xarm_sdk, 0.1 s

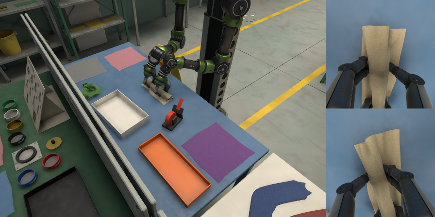R 475 -56 19, 0 0 -100, -100 5 0, 13, tips 0 -22 146, 12 7 148, -12 10 146. L 474 69 19, 0 0 -100, 100 0 0, 19, tips 0 19 144, 12 -18 146, -12 -17 146. Base. Camera 1062 915 944, -40 -57 -72, -80 60 -3
right.set_servo_cartesian([474.8, -55.6, 19.3, 179.8, 0.1, -93.1])
right.set_gripper_position(91)
right.move_thumb(0.0, -21.9, 146.0)
right.move_index(11.5, 7.3, 148.0)
right.move_middle(-11.5, 10.1, 146.2)
left.set_servo_cartesian([473.7, 69.3, 19.5, -180.0, -0.2, 90.2])
left.set_gripper_position(129)
left.move_thumb(0.0, 18.6, 144.2)
left.move_index(11.5, -18.0, 146.0)
left.move_middle(-11.5, -17.3, 145.6)
base.move(0.0, 0.0, 0.0)

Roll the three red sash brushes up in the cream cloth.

right.set_servo_cartesian([474.7, -55.7, 19.1, 179.8, 0.1, -93.1])
right.set_gripper_position(0)
right.move_thumb(0.0, -10.8, 142.3)
right.move_index(11.5, -2.2, 144.0)
right.move_middle(-11.5, 4.6, 144.4)
left.set_servo_cartesian([473.8, 69.0, 20.1, -180.0, -0.2, 90.2])
left.set_gripper_position(29)
left.move_thumb(0.0, 12.4, 142.3)
left.move_index(11.5, -12.7, 144.5)
left.move_middle(-11.5, -13.4, 144.5)
base.move(0.0, 0.2, 0.0)
